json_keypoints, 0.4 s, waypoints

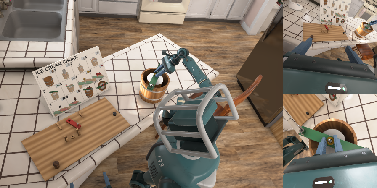R 207 -603 199, 57 24 -78, 39 -92 0, 24. L 357 166 298, 44 -77 -45, -84 -53 9, 110. Base. Camera 227 438 1150, 3 -66 -75, -97 -21 15
{"right": {"points": [138.7, -631.6, 293.6, 198.7, -582.4, 199.4, 215.9, -623.1, 199.5]}, "left": {"points": [303.7, 258.6, 352.7, 302.0, 131.0, 304.3, 411.2, 200.4, 292.0]}, "base": [0.0, 0.0, 0.000]}

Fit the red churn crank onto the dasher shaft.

{"right": {"points": [138.4, -631.8, 292.6, 194.7, -573.1, 198.7, 219.7, -632.2, 198.7]}, "left": {"points": [303.7, 258.5, 352.7, 302.0, 130.9, 304.4, 411.2, 200.2, 292.0]}, "base": [-0.1, 0.0, 0.000]}
